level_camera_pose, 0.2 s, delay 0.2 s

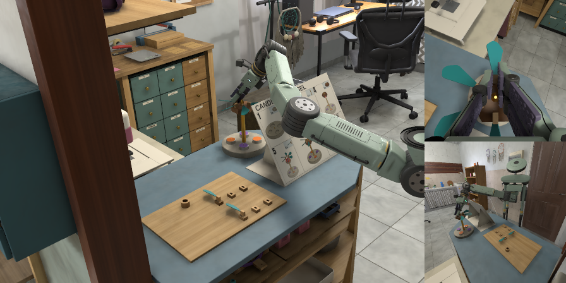R 42 667 1627, -56 78 29, 43 -2 90, 7. Base. Camera 883, -3 46 89, 100 7 0
R511667657444578529543498590007 B500500500

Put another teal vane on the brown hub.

R510667656440577522533499594000
